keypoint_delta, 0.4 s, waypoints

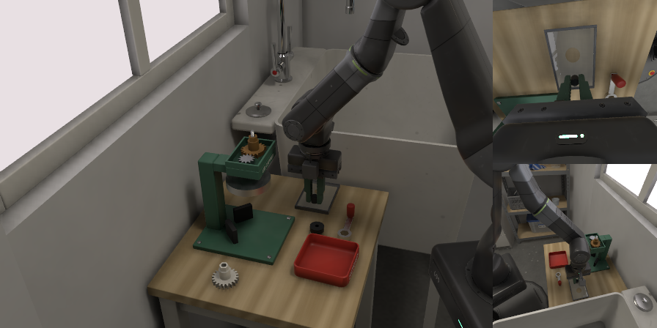R 109 722 1003, 0 100 0, 93 0 -36, 14. Camera 761, -4 53 85, 100 7 0

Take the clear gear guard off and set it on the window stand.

R498500500513500494487500504
